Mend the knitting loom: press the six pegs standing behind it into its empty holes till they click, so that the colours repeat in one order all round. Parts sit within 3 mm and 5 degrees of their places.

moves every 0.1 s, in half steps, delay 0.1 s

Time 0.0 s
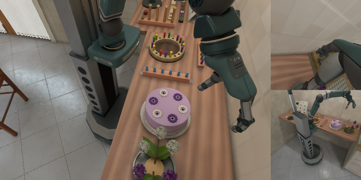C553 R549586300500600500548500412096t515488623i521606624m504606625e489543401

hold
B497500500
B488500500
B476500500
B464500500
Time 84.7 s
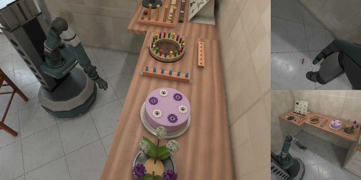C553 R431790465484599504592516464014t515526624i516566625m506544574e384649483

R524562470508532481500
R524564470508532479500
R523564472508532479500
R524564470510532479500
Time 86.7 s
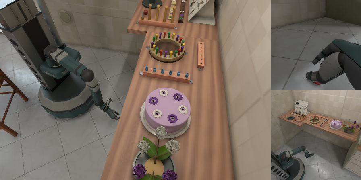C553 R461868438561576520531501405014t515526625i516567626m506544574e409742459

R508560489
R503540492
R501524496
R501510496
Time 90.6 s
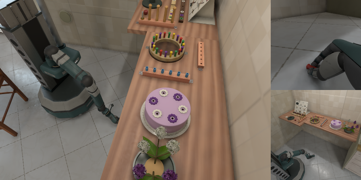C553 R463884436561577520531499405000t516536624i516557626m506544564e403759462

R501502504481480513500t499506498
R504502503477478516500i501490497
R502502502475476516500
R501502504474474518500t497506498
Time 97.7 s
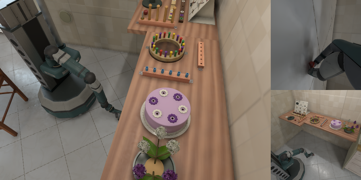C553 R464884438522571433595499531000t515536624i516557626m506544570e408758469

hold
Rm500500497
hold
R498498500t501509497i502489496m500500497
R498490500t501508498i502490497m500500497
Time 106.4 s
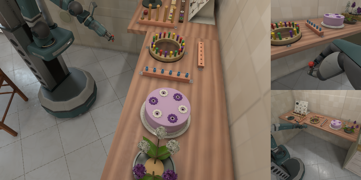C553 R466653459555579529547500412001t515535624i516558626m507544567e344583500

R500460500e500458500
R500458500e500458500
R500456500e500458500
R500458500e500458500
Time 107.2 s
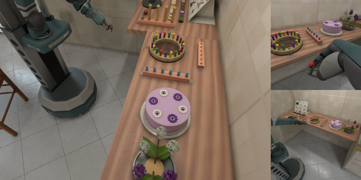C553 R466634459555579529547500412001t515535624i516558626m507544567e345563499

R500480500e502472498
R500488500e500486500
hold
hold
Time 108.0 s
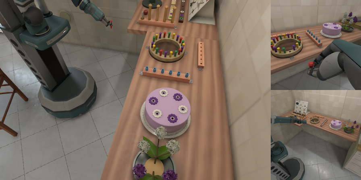C553 R466630458555579529547500412001t515535624i516558626m507544567e346559499

B535500500
B546500500
B555500500
B561500500
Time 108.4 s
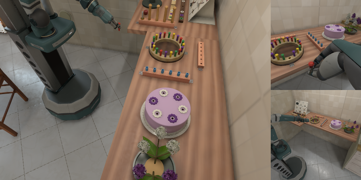C553 R483631450555579529547500412001t515535624i516558626m507544567e362559491

B565500500
B568500501
B567500501
B563500500
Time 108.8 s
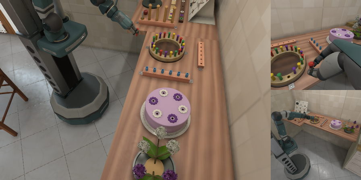C553 R508631437555579529547500412001t515535624i516558626m507544567e387559478

B557500500
B550500500
B540500500
B527500500
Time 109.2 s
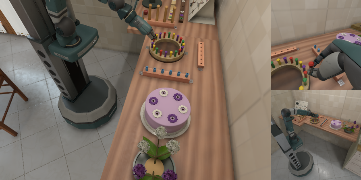C553 R527631427554579529547500412001t515535624i516558626m507544567e406559468

B515500500
hold
hold
hold
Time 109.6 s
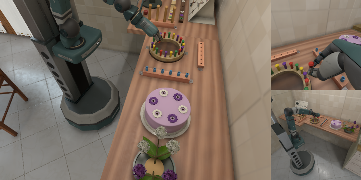C553 R530631426555579529547500412001t515535624i516558626m507544567e410559467

R513502498500500500500 B501500500
R531504498500498500500
R558510496498496498500
R580512496499494496500
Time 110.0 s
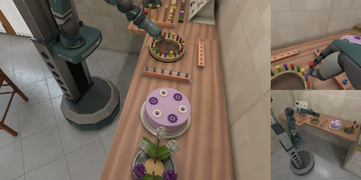C553 R535631425554579529548500412001t515535624i516558626m507544567e412559465

R594514495
R599514494501496496500
R599512494499496496500t501506498i501494499
R599512494499496494500t501507498
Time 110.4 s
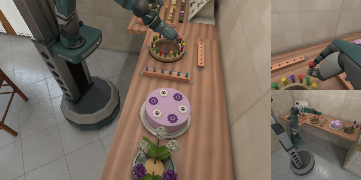C553 R557634424555577531551498414000t515536624i516558626m507544567e433565459

R601514494499496494500i501493498m500500499
R599516494499496496500t501508497i501492497
R599518494499496496500m500500498
R597524493499496496500t501507498
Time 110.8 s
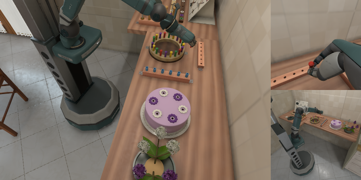C553 R575637423556577533554497416000t516536624i516557626m507544567e446571455

R584542495m500500498
R566558496
R537562497500500498500
R515558497
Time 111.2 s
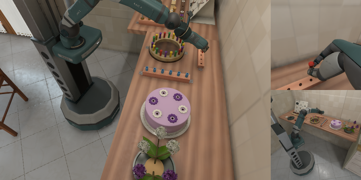C553 R591647423556576534555496417000t516535624i516557626m507544565e461583452

R500542498t501507498i501494498
R498528500t500505499i500495499m500500501
Rm500500502
R500502500i501495499m500499503
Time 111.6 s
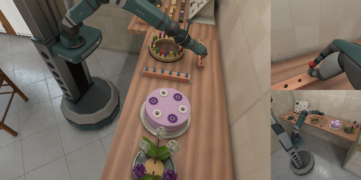C553 R592655423556576534555496417001t516535624i516558626m507544565e465587451

hold
hold
R500502498498500498500
R500506498497498495500
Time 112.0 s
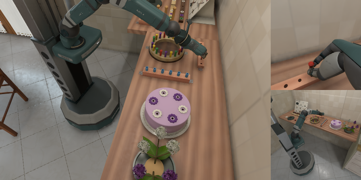C553 R592655422556576534555496417000t515535625i516558626m507543568e465588451

R500508498
R500508500
R500508500
R500512500
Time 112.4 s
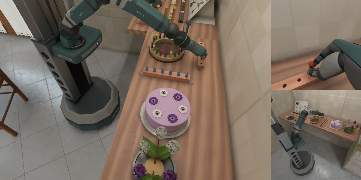C553 R592656422558575533556493417000t515535625i516558626m507543568e465588451

R500512500
R500510500
R500506500500500500500
hold
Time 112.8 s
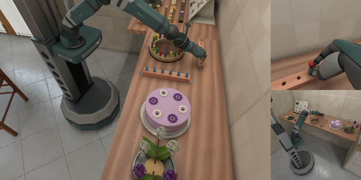C553 R592659422557575533556493417000t515535625i516558626m507543568e466589450

hold
hold
Rt500503499i500497499
Rt501500500i500499500
Rt500498500i500502500
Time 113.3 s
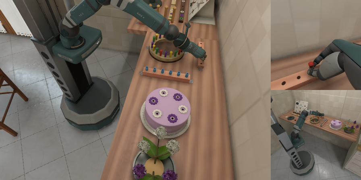C553 R592659422557575533556493417001t515535625i516558626m507543568e466589450

Rt500496500i500504500
Rt499490500i499512499m500500502
Rt499487500i499514499
Rt500491500i499510499m500500502
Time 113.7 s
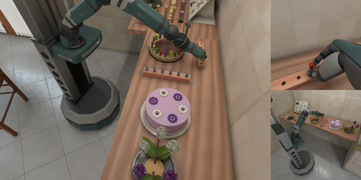C553 R592659422557575533556493417007t515531625i516562626m507543568e466589450

Rm500500502
Rm499500504
Rm499500504
R498492500m500500502
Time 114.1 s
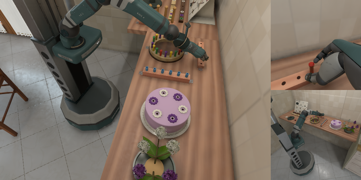C553 R592659422557575533556493417021t515522625i515572625m507543571e466589450

R494478499i500499500m500500501
R492470499494496501500
R492472501485490503500
R495478503477484506500
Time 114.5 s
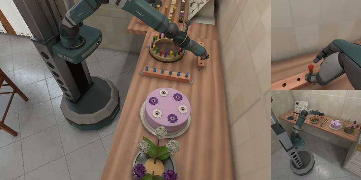C553 R591654422557576531557491419021t515521625i515572625m506543573e464586451

R497482504471480505500
R499484506469478504500
R499484506469478504500
R499484508468478506500
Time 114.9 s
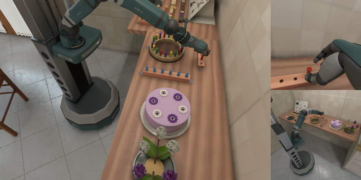C553 R590651423550584522569478431021t515521625i515572625m506543573e462585452

R499486508466478506500
R499486508467478504500
R497486508469480504500
R496488509469480504500
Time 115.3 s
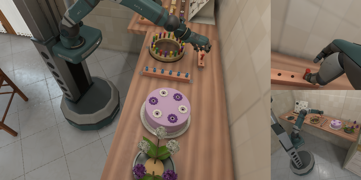C553 R589648423545589510578467447021t515521625i515572625m506543573e462584453

R496488509468478506500
R496488509466478506500
R496488509469480504500
R496490511469480504500
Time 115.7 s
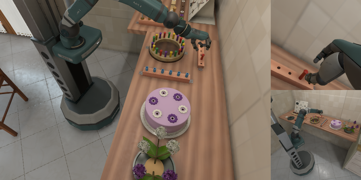C553 R588646425540591494587460471021t515521625i515572625m506543573e460582454

R497490514467480504500
R498490512473482503500
R497494508481488503500
R497498504489494502500
